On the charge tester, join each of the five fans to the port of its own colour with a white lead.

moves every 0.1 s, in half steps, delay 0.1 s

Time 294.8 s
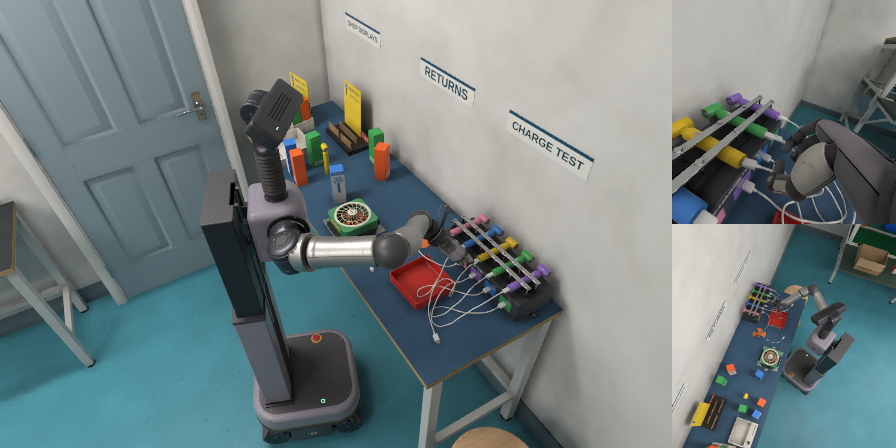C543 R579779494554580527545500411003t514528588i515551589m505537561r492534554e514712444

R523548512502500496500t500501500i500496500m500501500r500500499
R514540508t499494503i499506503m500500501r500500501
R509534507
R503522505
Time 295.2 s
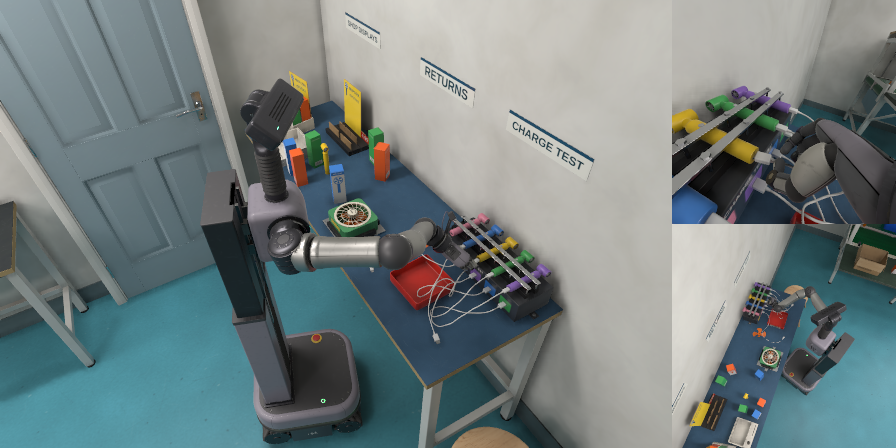C543 R583787496556578528545500411003t515528589i515550590m505537562r492534554e516717448

hold
hold
hold
R498498501
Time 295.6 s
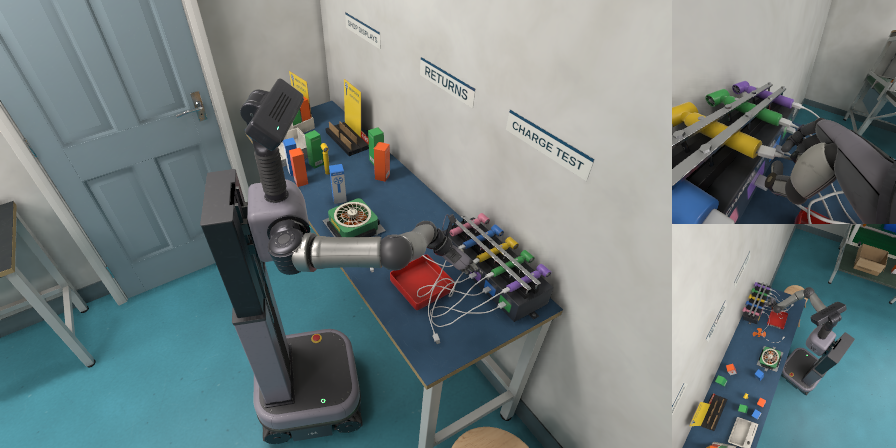C543 R584790497556578528545500411008t514525590i515554591m505537562r492534555e517719450

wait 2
Rt500505500i500496501
hold
Ri500495500
Ri500496500
Rt500501500
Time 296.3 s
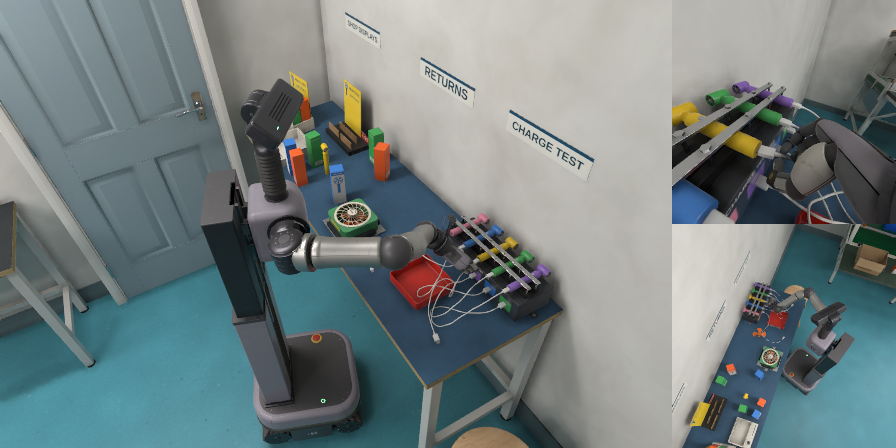C543 R584790497556578528545500411002t514529590i515551592m505537562r492534555e517719450

Rt500502500i500498500
Rt501500499i501497498
Rt501506496i502491495m500500498r500500498
Rt500501499i500497499m500500501r500500499
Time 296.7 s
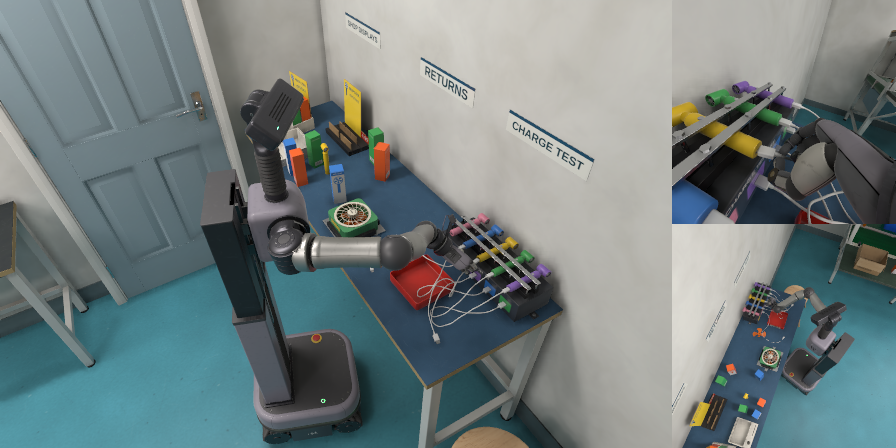C543 R584790496556578528545500411000t515531590i516548591m505537562r492534555e517719450

Rt501506498i501495498m500500498r500500498
R498498504t499500502i499503502m500500501r500500501
R500500507499500498500
R502500511i499503501
